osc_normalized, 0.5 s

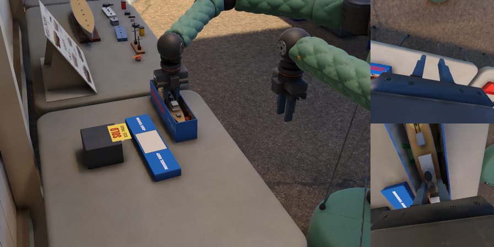R 724 -459 63, 0 -1 -100, -98 20 0, 25. L 580 -52 182, 0 0 -100, 20 98 0, 32. Camera 1358 709 836, -43 -72 -55, -86 51 0

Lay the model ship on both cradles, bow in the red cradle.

[0.001, -0.003, -0.036, 0.000, 0.000, 0.000, 0.26, 0.000, 0.000, 0.000, 0.000, 0.000, 0.000, 0.42]
